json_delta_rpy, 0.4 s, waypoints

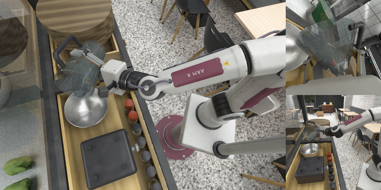R 634 114 1231, 95 -12 -28, 23 -29 93, 111. Camera 362 340 1691, 7 -39 -92, -95 -29 5

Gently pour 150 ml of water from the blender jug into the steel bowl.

{"arm": {"position": {"x": -0.5, "y": 1.0, "z": -0.1}, "rotation": {"roll": -1.1, "pitch": -0.3, "yaw": 0.0}, "grip": 0.71}}
